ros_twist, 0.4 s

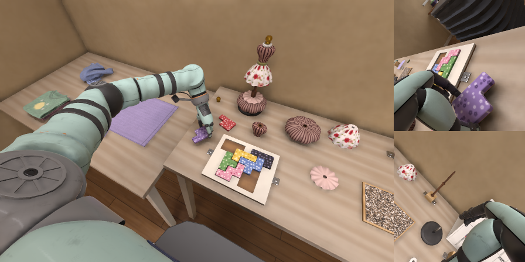R 399 -526 306, 0 0 -100, 100 0 0, 81, tips 13 -10 103, 18 89 104, 3 89 105. L 474 230 31, 0 0 -100, 50 86 0, 30, tips 13 -9 105, 13 -68 105, 5 -37 57. Base. Head 29 48. Camera 99 37 568, 53 32 -78, 48 -87 -4

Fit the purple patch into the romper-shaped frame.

right_twist: {linear: {x: 0.000, y: 0.000, z: 0.000}, angular: {x: 0.00, y: 0.00, z: 0.00}}
right_gripper: {position: 0.081}
right_thumb: {thumb_x: 0.000, thumb_y: 0.000, thumb_z: 0.000}
right_index: {index_x: 0.000, index_y: 0.000, index_z: 0.000}
right_middle: {middle_x: 0.000, middle_y: 0.000, middle_z: 0.000}
left_twist: {linear: {x: -0.001, y: -0.001, z: 0.013}, angular: {x: 0.00, y: 0.00, z: 0.00}}
left_gripper: {position: 0.016}
left_thumb: {thumb_x: 0.000, thumb_y: 0.000, thumb_z: 0.000}
left_index: {index_x: 0.000, index_y: 0.000, index_z: 0.000}
left_middle: {middle_x: 0.000, middle_y: 0.000, middle_z: -0.008}
cmd_vel: {linear: {x: 0.000, y: 0.000}, angular: {z: 0.000}}
head: {pan: 0.00, tilt: 0.00}
